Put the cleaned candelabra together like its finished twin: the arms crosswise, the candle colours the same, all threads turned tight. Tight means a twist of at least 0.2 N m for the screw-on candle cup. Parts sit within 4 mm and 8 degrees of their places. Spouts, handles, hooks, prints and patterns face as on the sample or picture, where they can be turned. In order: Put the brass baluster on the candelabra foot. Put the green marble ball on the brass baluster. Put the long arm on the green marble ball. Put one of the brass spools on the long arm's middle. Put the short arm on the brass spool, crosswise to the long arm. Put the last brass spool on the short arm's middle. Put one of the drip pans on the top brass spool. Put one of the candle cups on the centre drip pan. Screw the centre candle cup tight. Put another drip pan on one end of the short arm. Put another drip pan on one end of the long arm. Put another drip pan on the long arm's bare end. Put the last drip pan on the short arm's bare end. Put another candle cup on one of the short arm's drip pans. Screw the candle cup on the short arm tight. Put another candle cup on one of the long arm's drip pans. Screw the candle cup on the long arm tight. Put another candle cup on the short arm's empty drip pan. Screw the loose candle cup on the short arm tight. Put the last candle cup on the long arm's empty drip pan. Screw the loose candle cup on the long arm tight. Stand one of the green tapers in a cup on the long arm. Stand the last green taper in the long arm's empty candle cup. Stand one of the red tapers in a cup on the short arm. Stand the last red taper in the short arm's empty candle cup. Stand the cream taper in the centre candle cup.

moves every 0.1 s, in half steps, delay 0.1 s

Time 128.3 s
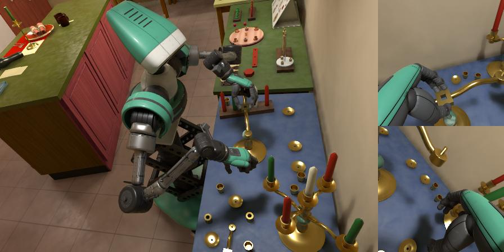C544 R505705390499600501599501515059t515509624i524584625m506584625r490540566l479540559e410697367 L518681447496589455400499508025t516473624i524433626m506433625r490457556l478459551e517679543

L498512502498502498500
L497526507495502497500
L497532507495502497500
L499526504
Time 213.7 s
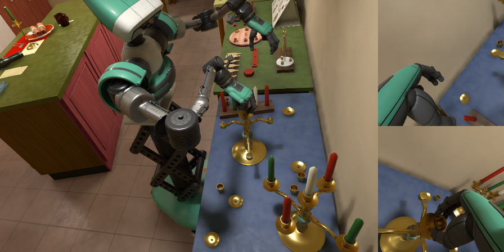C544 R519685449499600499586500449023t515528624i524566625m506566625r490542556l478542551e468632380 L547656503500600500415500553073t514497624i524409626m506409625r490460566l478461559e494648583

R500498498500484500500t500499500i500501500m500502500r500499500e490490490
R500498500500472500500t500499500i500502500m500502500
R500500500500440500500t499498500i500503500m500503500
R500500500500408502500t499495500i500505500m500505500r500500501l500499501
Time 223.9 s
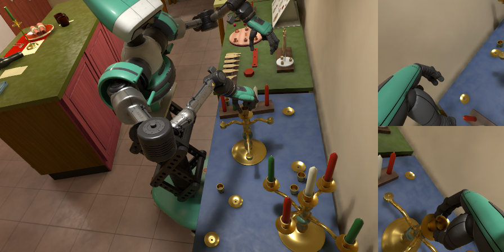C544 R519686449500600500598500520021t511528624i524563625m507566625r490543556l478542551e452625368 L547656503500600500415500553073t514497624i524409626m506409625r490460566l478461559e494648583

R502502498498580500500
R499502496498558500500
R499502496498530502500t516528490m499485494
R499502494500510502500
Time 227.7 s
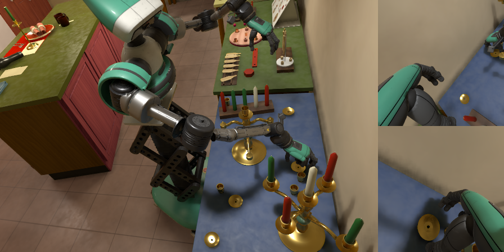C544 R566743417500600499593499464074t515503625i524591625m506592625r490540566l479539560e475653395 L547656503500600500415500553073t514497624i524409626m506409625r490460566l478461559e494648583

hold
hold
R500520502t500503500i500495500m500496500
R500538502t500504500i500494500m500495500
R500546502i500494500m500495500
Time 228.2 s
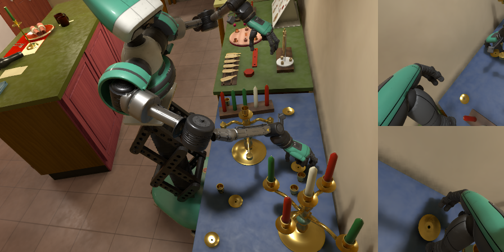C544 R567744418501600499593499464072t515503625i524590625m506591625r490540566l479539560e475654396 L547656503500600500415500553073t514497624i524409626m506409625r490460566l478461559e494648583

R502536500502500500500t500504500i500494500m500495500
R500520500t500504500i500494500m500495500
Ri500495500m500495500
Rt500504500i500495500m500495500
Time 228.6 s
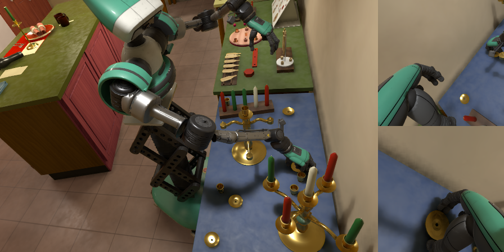C544 R567752418500600500594500465060t515508625i524582625m506584625r490540566l479539560e475658400 L547656503500600500415500553073t514497624i524409626m506409625r490460566l478461559e494648583

R500500498t500504500i500495500m500495500
Rt500504500i500495500m500495500
Rt500499500i500501500m500495500
Rt500503500i500499500m500499500
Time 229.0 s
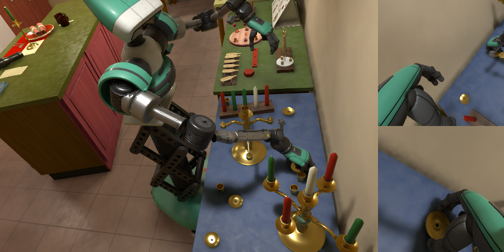C544 R567752418500600500593500464053t515510625i524577625m506578626r490540566l479539560e475659400 L547656503500600500415500553073t514497624i524409626m506409625r490460566l478461559e494648583

Rt500509499i500497500m500498499r500500498l500501498
Rt501514499i499494500m500496499r500500497l501500497
Rl501501497
Rt501513499i499492499m500493499r500500497l501501497
Rr500500497
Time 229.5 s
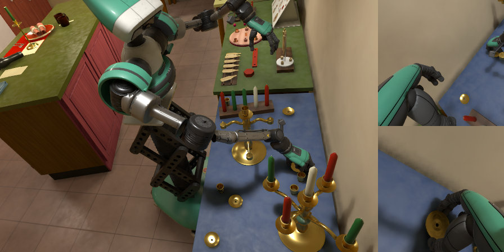C544 R567752418500600500593500465051t515512624i524578626m506578626r490540563l479539557e475659400 L547656503500600500415500553073t514497624i524409626m506409625r490460566l478461559e494648583

Rl500500498
R500498498r500500497l500500498
hold
Rr500501497l500501498
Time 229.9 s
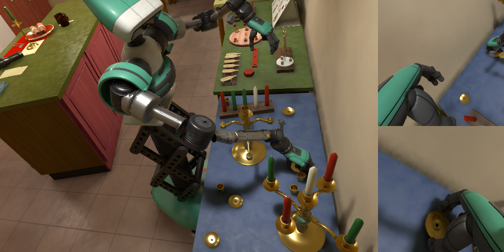C544 R567752418500600500593500465051t515511624i524577626m506578626r490540560l479540554e475658400 L547656503500600500415500553073t514497624i524409626m506409625r490460566l478461559e494648583

hold
hold
R500498500t500512499i500494499r500501499l500501498
R500494498t500511499m500495499r500501499
R500478498t500510499
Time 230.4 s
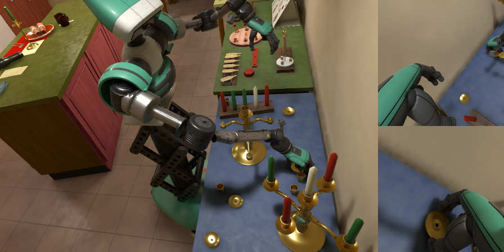C544 R567752418500600500593500464051t515511624i524577625m506578626r490541557l478541552e475658400 L547656503500600500415500553073t514497624i524409626m506409625r490460566l478461559e494648583

R500458500i499495499r499501499
R497428505t501509500m500496499e497456464
R493406507e496442456
R488392514500496500500e489436451
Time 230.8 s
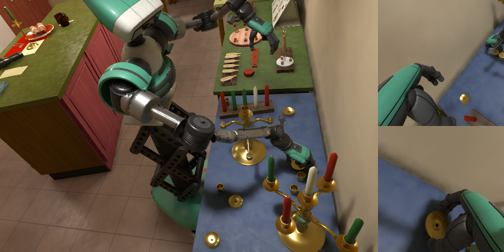C544 R567744418501600500593499464051t515511624i524577625m506578626r490542556l478542551e475654395 L547656503500600500415500553073t514497624i524409626m506409625r490460566l478461559e494648583

R484394521500490500500l500500501e485442454
R482404524502476500500e482448457
R480420524502466502500r500500501
R478430524500460502500t500509499
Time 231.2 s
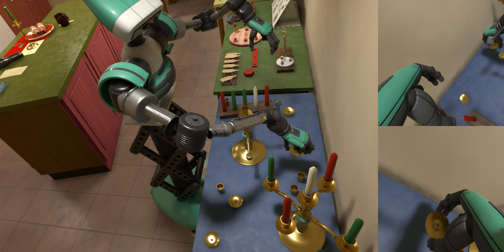C544 R564724421501600500596499471051t515511625i524577625m506577626r489542556l478542551e472642386 L547656503500600500415500553073t514497624i524409626m506409625r490460566l478461559e494648583

R477434529500458500500
R475436531500456500500
R472438536502456500500
R468442538502458500500e482466479
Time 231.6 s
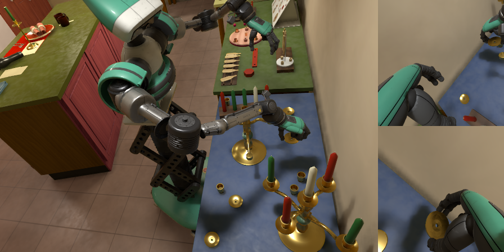C544 R559711426501600500600499499051t515511624i524577625m506577626r490542557l478542552e467635380 L547656503500600500415500553073t514497624i524409626m506409625r490460566l478461559e494648583

R467446541500458500500
R467448543500458500500
R465448543500458502500
R463450543502458502500
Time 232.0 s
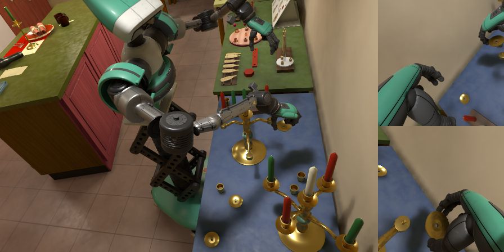C544 R553700434501600500596499528051t515511624i524577625m506577626r490542557l478542552e464630376 L547656503500600500415500553073t514497624i524409626m506409625r490460566l478461559e494648583

R463454543502458500500
R463468543500460500500
R465480543500462500500
R477490529500476502500
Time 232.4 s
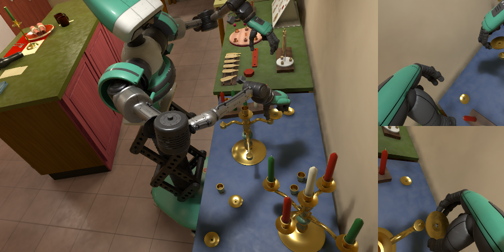C544 R546691443501600501584499554051t515511624i524577625m506577626r490542557l478542552e462627374 L547656503500600500415500553073t514497624i524409626m506409625r490460566l478461559e494648583

hold
R498500500500498500500
hold
R500500500
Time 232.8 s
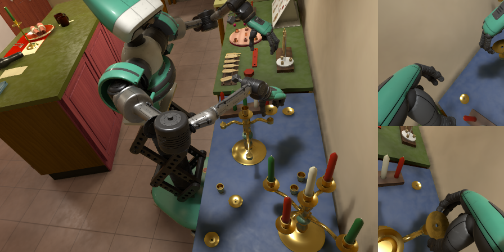C544 R543690447500600501578499563051t515511624i524577625m506577626r490542557l478542552e462627375 L547656503500600500415500553073t514497624i524409626m506409625r490460566l478461559e494648583

R500508500e502496502
R502526502496502499500
R502536502
R502534502496500499500
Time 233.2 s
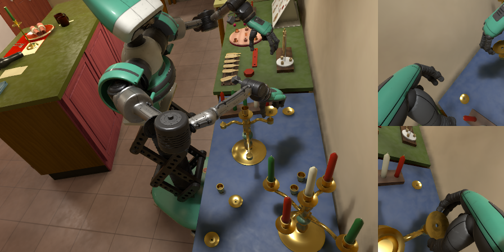C544 R543692447500600500578499563051t515511624i524577625m506577626r490542557l478542552e463627375 L547656503500600500415500553073t514497624i524409626m506409625r490460566l478461559e494649583

R500532500
R498532498
R500524498
R500512500
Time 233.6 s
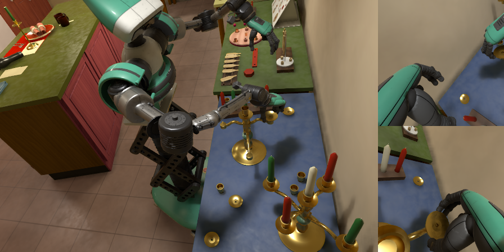C544 R544699447501600499578500563051t515511624i524577625m506577626r490542557l478542552e464630376 L547656503500600500415500553073t514497624i524409626m506409625r490460566l478461559e494648583

hold
hold
hold
Rt501507500i500497500m500497499 L512516500500494500500
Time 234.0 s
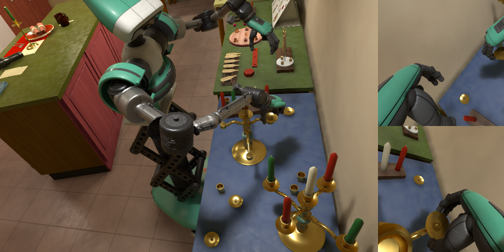C544 R544701447501600499578500563051t515511624i524577625m506577626r490542557l478542552e464631376 L547656503500600500415500553073t514497624i524409626m506409625r490460566l478461559e494648583

R500500500t500502500i500499500m500499500 L526534499500486500500
Rt500499500i500501500m500501500 L536564499500480500500
R502496500t500499500i500501500m500501500 L538586499500478500500
R500480498t500498500i500502500m500502500 L539602501500478500500
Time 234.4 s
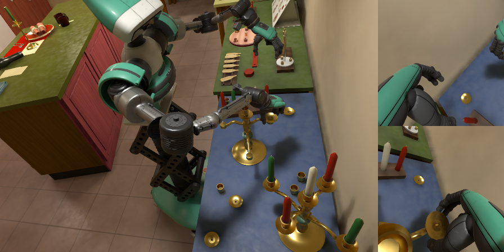C544 R544701447501600499578500563054t515509624i524578625m506578626r490542557l478542552e464631376 L552665502500600500410500544073t514497624i524409626m506409625r490460566l478461559e494651582

R497460494t500498500i500503500m500503500 L539604501500476500500
R491438475500496500500t500495500i500507500m500507500r500499501l500499501 L538604499500476500500
R485424454500494500500t500493500i500511500m500510500r500500502l500500503e460470469 L536604499500476498500
R477416431502492500500t500496500r500498506l501498505e446472461 L536604499500476498500
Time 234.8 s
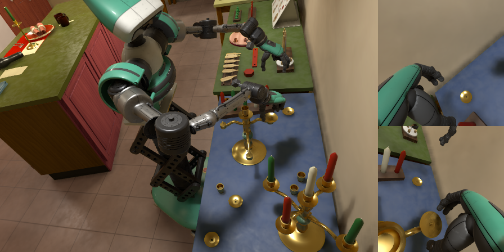C544 R543692444501600498577500564062t515506625i524583625m506584626r490542558l478541552e462628374 L560686502498600500404499529073t514497624i524409626m506409625r490460566l478461559e492658580

R473418418500492502500l501500503e438478460 L534604498500476498500e496532476
R469424410500492502500r500500504l501498504e436486463 L535604500500476500500
R471424408500492502500r500500502 L536602499500476498500
R469430406500492502500r500500502l501499503 L535606500500476498500
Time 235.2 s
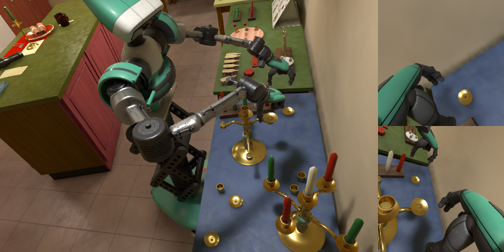C544 R538676428501600499574500568072t515503624i524590625m506590626r490541563l478540557e450624367 L567707502498600499401499513073t514497624i524409626m506409625r490460566l478461559e491665575

R471430406500492502500r500500502 L535606500500476498500
R470430404500492502500r500500502 L536604499500476498500
R470430402500492502500 L535604500500478498500
R468434400500492502500 L528596499500478498500
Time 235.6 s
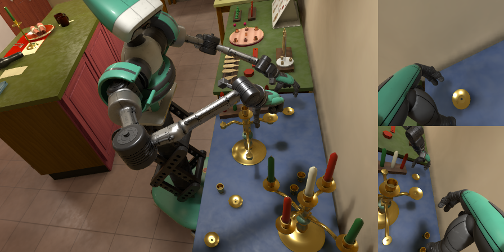C544 R531662409501600500570500572072t515503624i524590625m506590626r490541566l479539559e438623362 L574728502499600499400499496073t514497624i524409626m506409625r490460566l478461559e491672566

R468440402500494502500e464488492 L522584500500480498500
R471454410500494502500 L512552500
R475470421498494500500
R485486452
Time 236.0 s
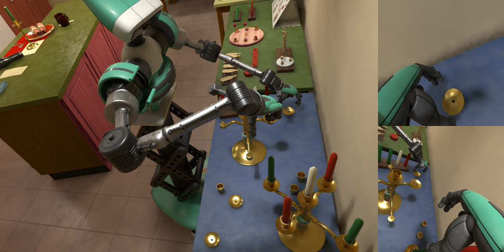C544 R525652390500600500566500575072t515503624i524590625m506590626r490540566l479539560e431621360 L577743502499600499401499486073t514497624i524409626m506409625r490460566l478461559e491677556

R492494481
R500500498500500502500
hold
hold
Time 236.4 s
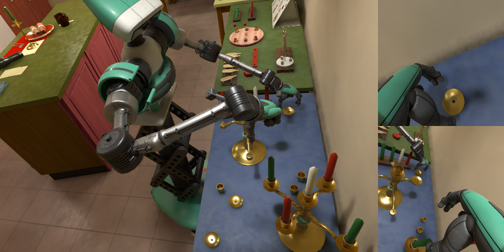C544 R524650386500600500566500575072t515503624i524590625m506590626r490540566l479539560e429622360 L577743502500600499401500486073t514497624i524409626m506409625r490460566l478461559e491677556

hold
hold
L502498500
hold
hold
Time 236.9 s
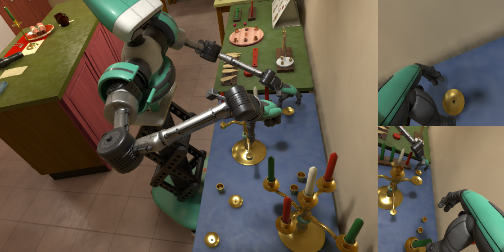C544 R524651386499600500566501575072t515503624i524590625m506590626r490540566l479539560e429622360 L578743502500600499401500486073t514497624i524409626m506409625r490460566l478461559e491677556

hold
L496520499500498502500t501497500m500503500
L496542499t501495500i500502499m500505500
L496550499m500505500e499506482
L500540498t500495500i500503500m500505500
